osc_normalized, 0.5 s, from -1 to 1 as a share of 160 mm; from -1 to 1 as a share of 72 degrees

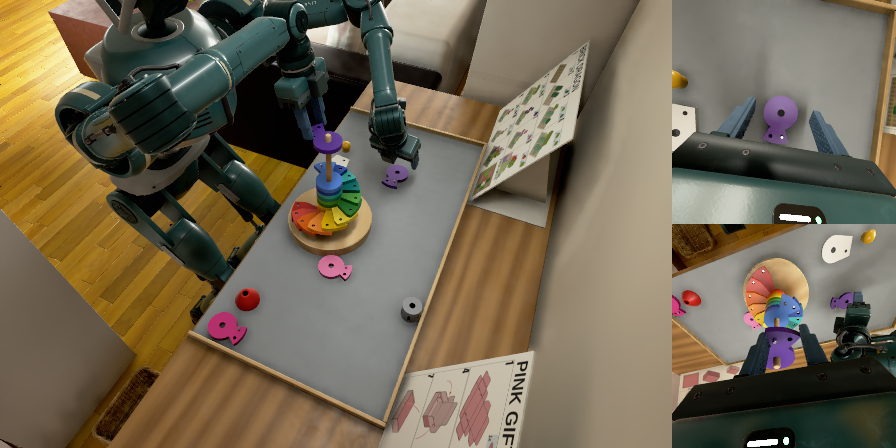R 370 7 1011, 22 -1 -98, 5 100 0, 42. L 501 210 806, 5 47 -88, 100 -9 0, 76. Base. Camera 714 -606 1564, -27 57 -78, 90 43 -1

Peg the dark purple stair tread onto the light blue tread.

[0.003, -0.001, -0.498, 0.000, 0.000, 0.000, 0.42, -0.002, 0.003, -0.238, 0.000, 0.001, -0.006, -0.38, 0.000, 0.000, 0.000]
